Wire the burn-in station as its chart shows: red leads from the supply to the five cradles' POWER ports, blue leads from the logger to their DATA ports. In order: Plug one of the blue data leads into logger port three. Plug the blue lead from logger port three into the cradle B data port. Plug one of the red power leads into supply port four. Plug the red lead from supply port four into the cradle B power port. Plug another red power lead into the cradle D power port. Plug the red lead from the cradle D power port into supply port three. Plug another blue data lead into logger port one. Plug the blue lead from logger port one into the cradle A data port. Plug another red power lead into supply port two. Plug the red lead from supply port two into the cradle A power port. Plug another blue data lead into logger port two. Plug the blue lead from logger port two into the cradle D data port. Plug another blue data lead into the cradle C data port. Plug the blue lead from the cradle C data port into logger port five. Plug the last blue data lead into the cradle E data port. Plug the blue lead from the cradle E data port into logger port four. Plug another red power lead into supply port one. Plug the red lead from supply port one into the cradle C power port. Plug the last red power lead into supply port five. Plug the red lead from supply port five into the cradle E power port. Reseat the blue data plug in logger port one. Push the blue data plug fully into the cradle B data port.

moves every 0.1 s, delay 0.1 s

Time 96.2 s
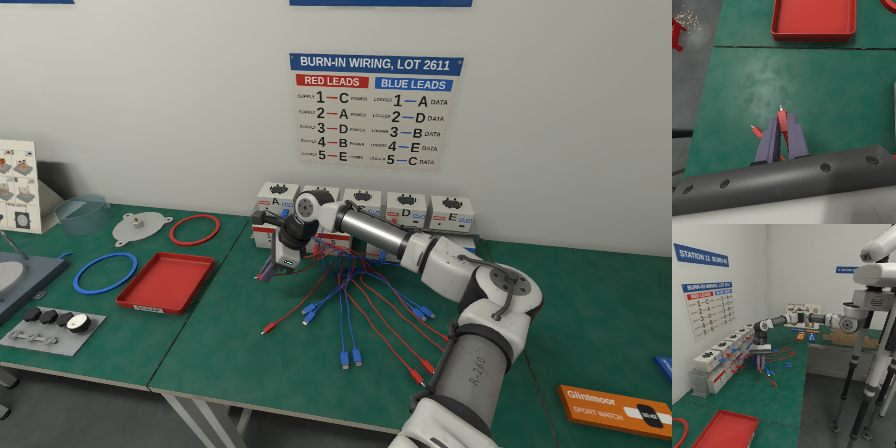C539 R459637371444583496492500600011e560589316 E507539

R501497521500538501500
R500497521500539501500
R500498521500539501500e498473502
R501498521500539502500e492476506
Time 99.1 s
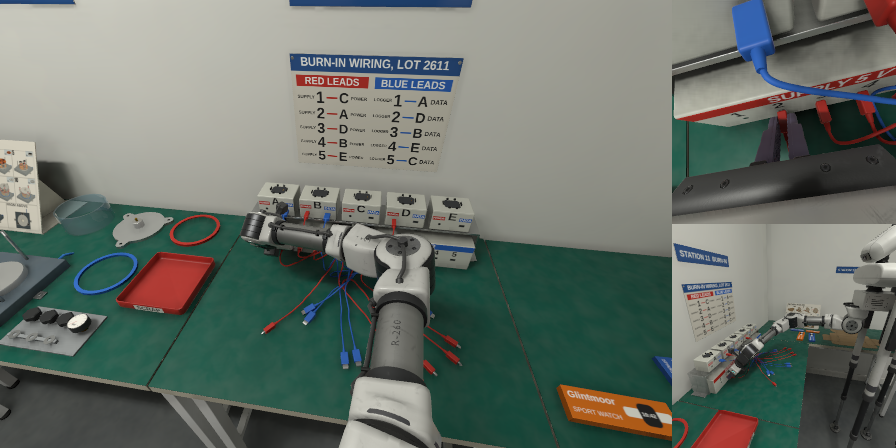C539 R463655418510579560599500484011e529588332 E507539

hold
hold
R501501503
R500501499e503497499
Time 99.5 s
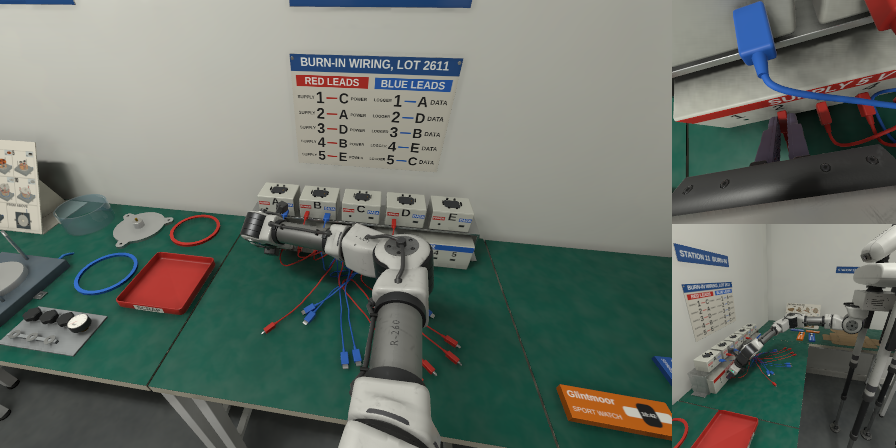C539 R463655418510579560599500484011e529588333 E507539

R500501498
hold
hold
R500501499499500500512
hold
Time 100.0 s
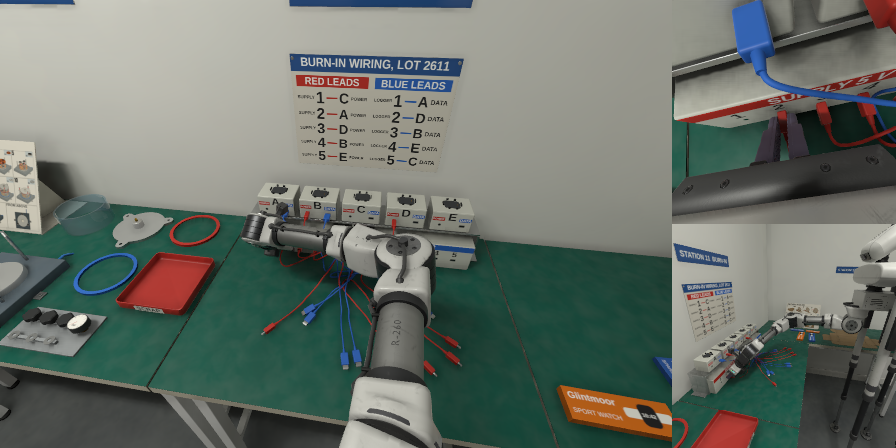C539 R463656418510578561599500484011e529588332 E507539

hold
hold
hold
hold
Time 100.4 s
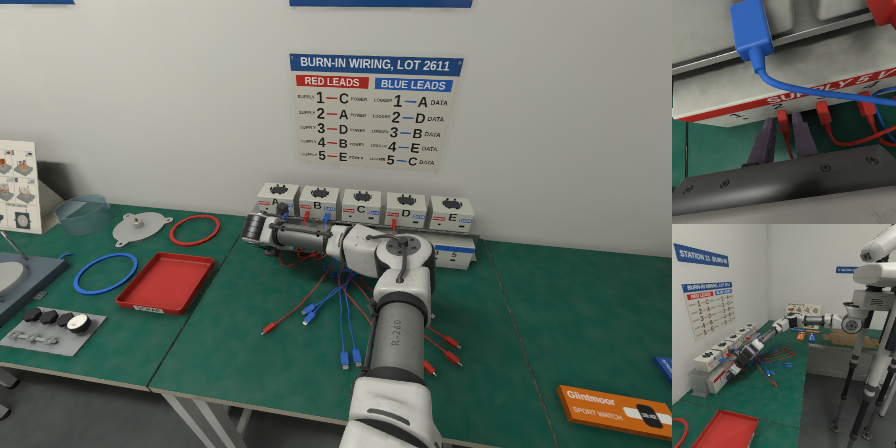C539 R463656417510579561599500484023e529588332 E507539

R499498499
R499490492
R498480484
R497470476500499500500e513480497
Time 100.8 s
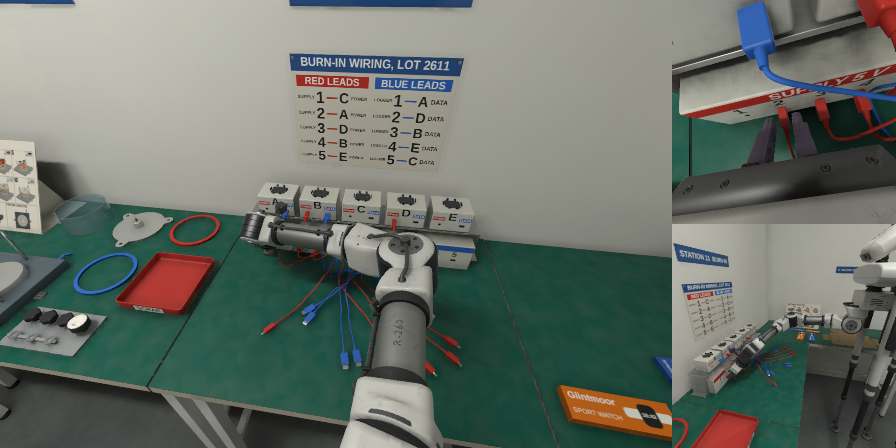C539 R462653415509579561599500484023e530587332 E507539

R496465470500497500500
R497466463500487500500
R498471458499475500500e542478481
R499481460499466500500e544482477
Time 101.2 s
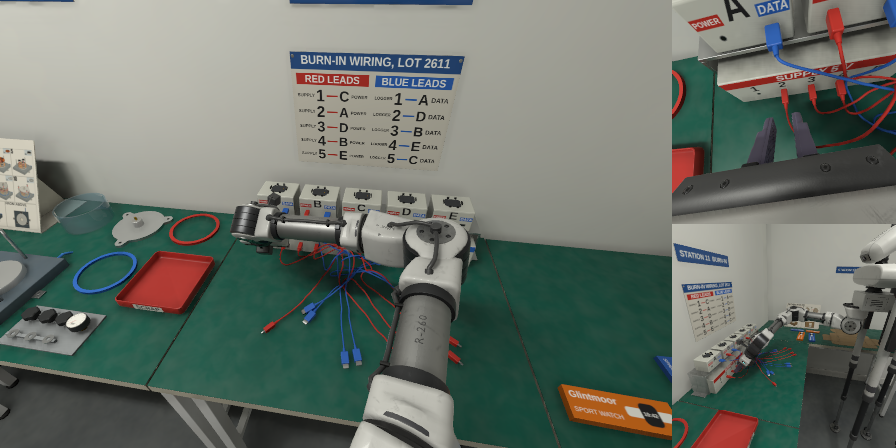C539 R461639402502579561600500497023e539578329 E507539

R499491464499462499500e542488475
R499499469499461499500e538495475
R500501471499460500500e533497476
R501503472499460500500e526496479
